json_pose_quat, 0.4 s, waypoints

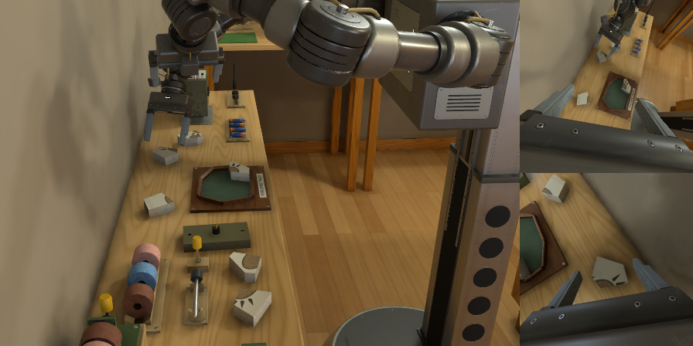R 703 -159 62, 18 52 -84, 94 -34 0, 91. L 614 152 320, 11 -66 -74, -99 -17 1, 110. Camera 527 1277 646, -5 -90 -43, -100 6 0
{"right": {"position": [0.703, -0.159, 0.062], "rotation": [0.165, -0.783, -0.552, -0.234], "gripper": 0.091}, "left": {"position": [0.614, 0.152, 0.320], "rotation": [0.233, 0.715, -0.601, 0.272], "gripper": 0.110}}

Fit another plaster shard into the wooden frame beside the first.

{"right": {"position": [0.700, -0.161, 0.028], "rotation": [0.162, -0.786, -0.548, -0.236]}}
